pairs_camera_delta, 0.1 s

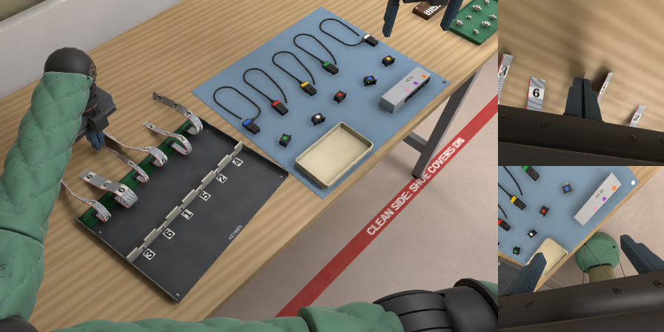R 331 -276 901, 1 58 82, 99 -13 8, 110. L -332 -51 1002, -4 58 82, 59 -65 48, 2. Camera 815, 0 -58 -82

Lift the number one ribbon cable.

R: position x=+0 y=+0 z=+0 rotation rx=+0.1 ry=-0.1 rz=+0.0 | L: position x=+6 y=-6 z=-25 rotation rx=-0.1 ry=-8.2 rz=-4.8 grip=-2
